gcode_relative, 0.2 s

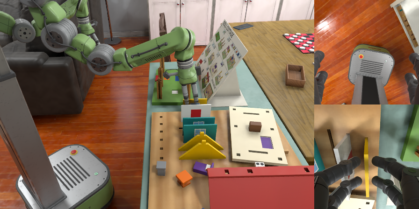R 413 -594 102, 11 -12 -99, 71 70 -1, 16, tips 18 -16 146, 18 16 146, -18 16 147, -18 -16 146. L 400 124 128, 0 0 -100, 17 -98 0, 126, tips 18 74 147, 18 -74 147, -18 -74 147, -18 74 147. Base. Camera -277 -1128 679, 56 60 -57, 71 -71 -4

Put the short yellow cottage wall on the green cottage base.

T1 G91 G1 X0.4 Y-0.6 Z-2.3
